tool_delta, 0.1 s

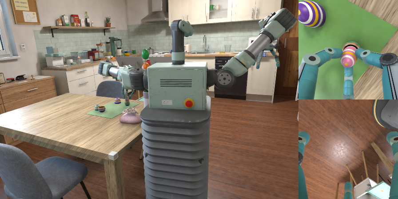R 690 206 1306, 0 100 0, -96 0 28, 142, tips 0 -82 147, 71 41 147, -71 41 147. L -212 481 1690, -17 97 17, 89 8 45, 27, tips 0 23 146, 18 -10 146, -18 -10 146. Base. Camera 552, -2 29 96, 100 5 0

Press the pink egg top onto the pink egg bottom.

R500500500 L496501516500500500485t500493497i494505497m505504497 B500500500
